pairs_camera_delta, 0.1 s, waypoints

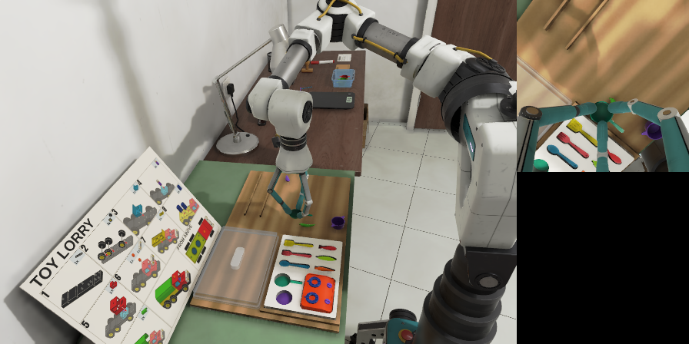R 98 100 914, 9 80 59, 100 -5 -8, 20, tips 0 -17 198, 14 7 199, -15 8 198. Camera 699, -9 -81 -58

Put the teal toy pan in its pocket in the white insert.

position x=-21 y=+51 z=-64 rotation rx=+0.0 ry=-2.3 rz=+1.4 grip=-15 thumb thumb_x=+0 thumb_y=+1 thumb_z=+0 index index_x=-3 index_y=-2 index_z=-1 middle middle_x=+3 middle_y=-1 middle_z=-1
